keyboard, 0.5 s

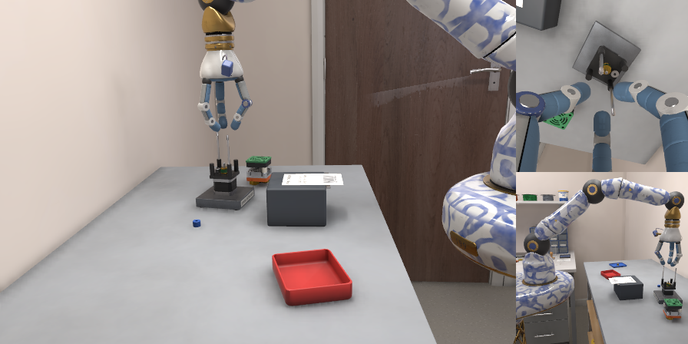R -76 146 945, 1 100 -1, -95 1 31, 27, tips 0 -21 147, 18 11 147, -19 11 147. Base. Camera 322, -1 26 97, 100 4 0

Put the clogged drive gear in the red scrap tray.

> d1 f63 s1
